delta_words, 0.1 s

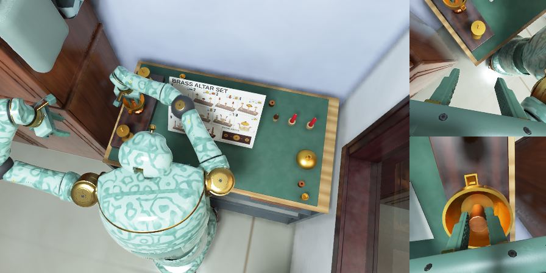R -362 1300 661, 0 100 0, -99 0 15, 26. L -536 1034 426, 28 95 15, 45 1 -89, 58. Base. Camera 1444, -2 94 35, 100 2 0

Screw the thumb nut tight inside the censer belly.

R right 1 cw 27 close 6 L right 0 B500500500
